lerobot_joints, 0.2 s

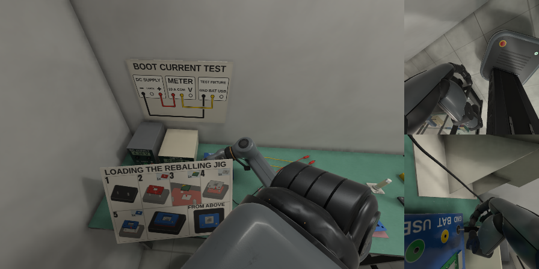R joints -25 20 24 100 -93 74 46, 398 -345 833, 64 6 -76, 8 99 14, 0, tips 16 35 108, 25 56 109, 6 45 63, -14 43 57. L joints -40 36 -20 125 40 -100 81, 102 225 724, -66 -65 -39, 0 -52 85, 29, tips 17 -15 108, 27 -77 109, 6 -44 75, -13 -40 67. Torso joints 688. Base. Head -43 45. Camera 110 -56 1445, 52 -49 -70, -68 -73 0
{"right_j1.pos": -25.3, "right_j2.pos": 20.2, "right_j3.pos": 23.8, "right_j4.pos": 100.0, "right_j5.pos": -93.2, "right_j6.pos": 74.3, "right_j7.pos": 46.1, "right_grip.pos": 0, "right_thumb_x.pos": 15.6, "right_thumb_y.pos": 35.1, "right_thumb_z.pos": 107.7, "right_index_x.pos": 24.7, "right_index_y.pos": 55.9, "right_index_z.pos": 109.1, "right_middle_x.pos": 5.6, "right_middle_y.pos": 44.9, "right_middle_z.pos": 63.3, "right_ring_x.pos": -13.5, "right_ring_y.pos": 42.5, "right_ring_z.pos": 56.9, "left_j1.pos": -39.6, "left_j2.pos": 35.6, "left_j3.pos": -19.6, "left_j4.pos": 124.8, "left_j5.pos": 40.2, "left_j6.pos": -99.6, "left_j7.pos": 80.6, "left_grip.pos": 30, "left_thumb_x.pos": 17.4, "left_thumb_y.pos": -15.2, "left_thumb_z.pos": 108.3, "left_index_x.pos": 26.7, "left_index_y.pos": -77.0, "left_index_z.pos": 109.4, "left_middle_x.pos": 5.6, "left_middle_y.pos": -43.6, "left_middle_z.pos": 74.9, "left_ring_x.pos": -13.1, "left_ring_y.pos": -40.4, "left_ring_z.pos": 66.6, "t1.pos": 687.5, "forward.pos": 0.0, "left.pos": 0.0, "turn_left.pos": 0.0, "pan.pos": -42.9, "tilt.pos": 44.5}

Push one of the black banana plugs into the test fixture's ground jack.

{"right_j1.pos": -25.9, "right_j2.pos": 16.8, "right_j3.pos": 25.6, "right_j4.pos": 96.9, "right_j5.pos": -86.6, "right_j6.pos": 75.6, "right_j7.pos": 38.5, "right_grip.pos": 0, "right_thumb_x.pos": 18.1, "right_thumb_y.pos": 42.7, "right_thumb_z.pos": 104.6, "right_index_x.pos": 24.7, "right_index_y.pos": 49.4, "right_index_z.pos": 105.6, "right_middle_x.pos": 5.6, "right_middle_y.pos": 44.9, "right_middle_z.pos": 63.9, "right_ring_x.pos": -13.5, "right_ring_y.pos": 42.6, "right_ring_z.pos": 56.8, "left_j1.pos": -39.6, "left_j2.pos": 35.6, "left_j3.pos": -19.6, "left_j4.pos": 124.8, "left_j5.pos": 40.2, "left_j6.pos": -99.7, "left_j7.pos": 80.7, "left_grip.pos": 30, "left_thumb_x.pos": 17.5, "left_thumb_y.pos": -14.9, "left_thumb_z.pos": 108.6, "left_index_x.pos": 26.7, "left_index_y.pos": -77.3, "left_index_z.pos": 109.2, "left_middle_x.pos": 5.6, "left_middle_y.pos": -43.7, "left_middle_z.pos": 74.9, "left_ring_x.pos": -13.1, "left_ring_y.pos": -40.3, "left_ring_z.pos": 66.6, "t1.pos": 687.4, "forward.pos": 0.1, "left.pos": 0.0, "turn_left.pos": 0.0, "pan.pos": -42.8, "tilt.pos": 44.5}
